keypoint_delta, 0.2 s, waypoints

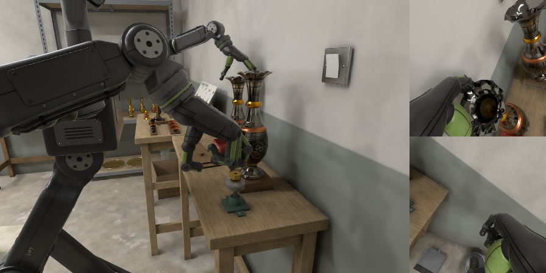R 15 188 397, 0 100 0, 100 0 7, 26, tips 17 18 106, 16 76 108, 6 44 74, -10 40 66, -21 39 59. L 132 89 1074, -1 100 0, -90 -1 43, 96, tips 14 22 117, 21 -117 117, 4 -115 121, -13 -115 117, -27 -108 100. Base. Camera 429, -1 30 96, 100 2 0

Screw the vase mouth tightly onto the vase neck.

R501501499505500500496500500t500500500i500500500m500500499r500501500l500500500 L501499498498501406502500594t501499501i500502502m500499500r500499499l499496497 B500500500
